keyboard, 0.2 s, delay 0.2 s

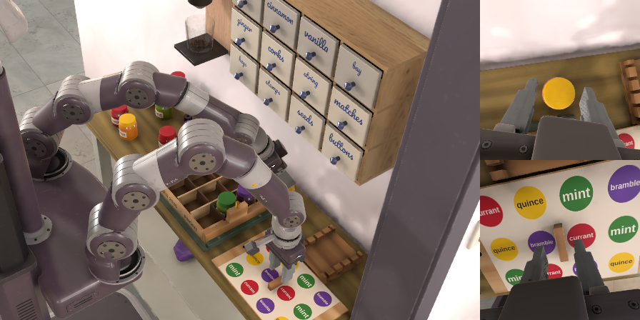R 154 1298 960, 0 100 1, 59 1 -81, 36. L 173 1252 1241, 53 83 16, 29 0 -96, 57. Base. Camera 1357, 3 70 72, 100 -4 0

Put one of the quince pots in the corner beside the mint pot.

L> f15 s1 z9
